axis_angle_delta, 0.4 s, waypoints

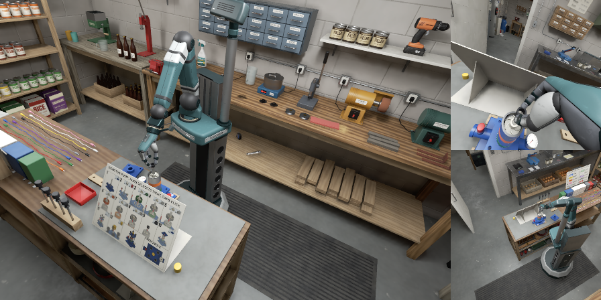R 457 225 254, -1 33 -94, 100 4 0, 8, tips 15 30 124, 15 61 126, 6 44 66. Base. Camera 857 1003 1008, -60 -52 -61, -70 70 9

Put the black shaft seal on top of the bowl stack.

position: 0.1 0.0 -1.0; gripper: 0.0; thumb: 0.1 0.7 -0.2; index: 0.1 -0.7 -0.2; middle: 0.0 0.0 0.0
